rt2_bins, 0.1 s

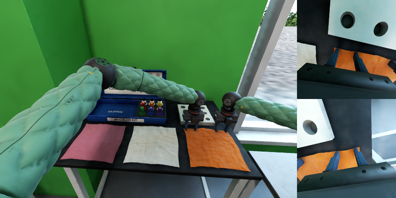R 809 -382 814, 0 0 -100, 0 -100 0, 45. L 811 -203 814, 0 0 -100, 0 -100 0, 45. Base. Camera 155 1 1389, 86 7 -50, 8 -100 0

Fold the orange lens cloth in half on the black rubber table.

0 128 128 128 128 128 128 152 128 128 128 128 128 128 151 128 128 128
